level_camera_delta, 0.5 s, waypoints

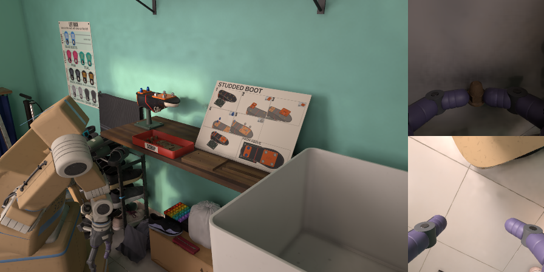R -362 806 890, -13 99 -3, 27 6 96, 60, tips 0 -39 146, 0 38 147. L -592 1257 1636, 13 87 47, -87 -13 48, 12, tips 0 15 130, 0 -14 130. Base. Camera 1269, 0 35 94, 100 0 0

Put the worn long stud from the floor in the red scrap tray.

R500500500500500500499t500500500i500500500 L510465437502502504496t500499499i500502499 B500500500
